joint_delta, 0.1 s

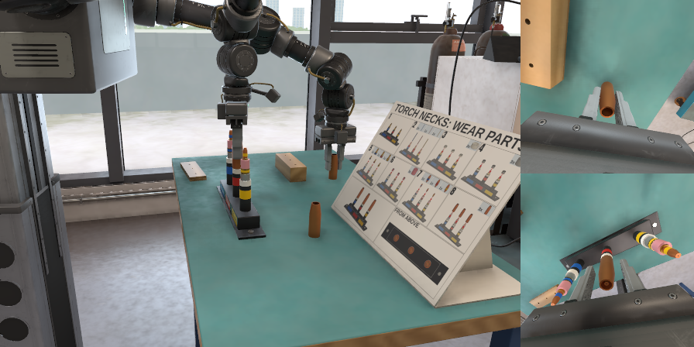R joints 101 -14 -116 104 -60 3 30, 375 60 150, 0 0 -100, -6 -100 0, 46. L joints 82 11 -131 37 -55 26 -130, 664 287 41, 0 0 -100, 98 22 0, 25. Torso joints 832. Base. Camera 360 -921 414, 7 95 -31, 100 -7 1

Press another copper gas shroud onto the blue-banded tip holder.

R521506519513491517509500 L526527528571484462516489 B500500500
